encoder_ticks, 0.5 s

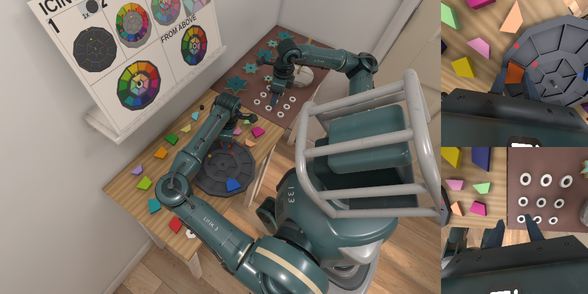R joints 95 75 -73 121 -78 107 -148, 354 -321 97, 1 1 -100, 28 -96 0, 43. L joints 90 0 -83 85 89 -97 -67, 407 -86 31, 0 -1 -100, -48 88 -1, 32. Torso joints 243. Base. Camera 123 359 819, 31 -45 -84, -80 -59 2
3124,2900,1215,3429,1164,3262,366,43,3073,2050,1107,3015,3066,946,1291,32,243,0,0,2048

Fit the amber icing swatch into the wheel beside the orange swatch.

3124,2900,1215,3429,1164,3262,366,43,3078,2049,1112,3015,3069,941,1291,43,243,0,0,2048
